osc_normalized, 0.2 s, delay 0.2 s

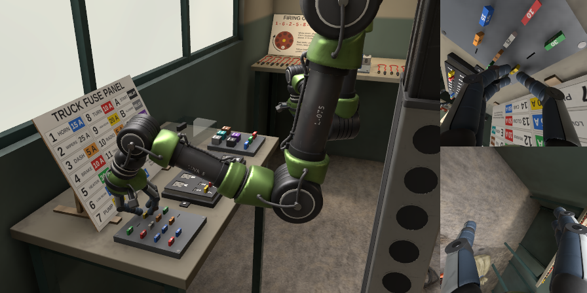R 299 -581 2, 34 -52 -78, 55 -57 61, 126, tips 0 -75 146, 12 74 147, -12 74 147. L 482 249 40, -5 -42 -91, 80 52 -29, 8, tips 0 13 145, 12 -13 146, -12 -12 146. Base. Camera 12 938 572, 33 -85 -41, -93 -36 0

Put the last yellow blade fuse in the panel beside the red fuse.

[0.000, 0.000, 0.000, 0.000, 0.000, 0.000, -1.00, 0.000, 0.000, 0.000, 0.000, 0.000, 0.000, 0.000, 0.000, 0.000, -0.003, -0.001, -0.006, 0.000, 0.000, 0.000, 0.97, 0.000, -0.006, 0.006, 0.000, 0.010, 0.006, 0.000, 0.011, 0.006, 0.000, 0.000, 0.000]
